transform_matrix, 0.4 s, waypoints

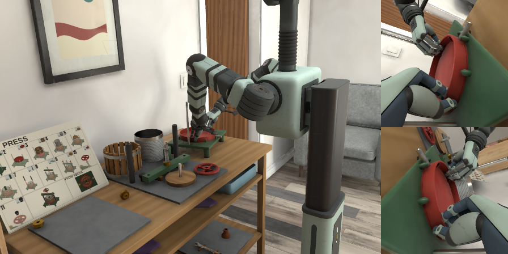R 583 -249 76, 33 19 -92, -1 98 20, 0, tips 13 34 104, 18 43 104, 4 45 105, -10 49 102. L 540 -76 77, 38 -1 -92, -44 88 -19, 0, tips 13 -33 104, 18 -42 105, 5 -44 105, -10 -48 101. Base. Camera -427 1204 643, 59 -75 -30, -80 -60 -5
right matrix: -0.943 -0.008 0.333 0.583 0.057 0.981 0.187 -0.249 -0.328 0.195 -0.924 0.076; gripper: 0.000; thumb: 0.013 0.034 0.104; index: 0.018 0.043 0.104; middle: 0.004 0.045 0.105; ring: -0.010 0.049 0.102
left matrix: -0.814 -0.436 0.383 0.540 -0.477 0.879 -0.013 -0.076 -0.331 -0.193 -0.924 0.077; gripper: 0.000; thumb: 0.013 -0.033 0.104; index: 0.018 -0.042 0.105; middle: 0.005 -0.044 0.105; ring: -0.010 -0.048 0.101
base: 0.000 0.000 0.000

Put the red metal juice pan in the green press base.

right matrix: -0.944 -0.009 0.331 0.584 0.057 0.980 0.189 -0.246 -0.326 0.197 -0.925 0.074; thumb: 0.012 0.033 0.104; index: 0.018 0.044 0.104; ring: -0.010 0.050 0.102
left matrix: -0.814 -0.435 0.385 0.541 -0.478 0.878 -0.018 -0.077 -0.330 -0.199 -0.923 0.077; gripper: 0.001; thumb: 0.013 -0.032 0.104; index: 0.018 -0.043 0.106
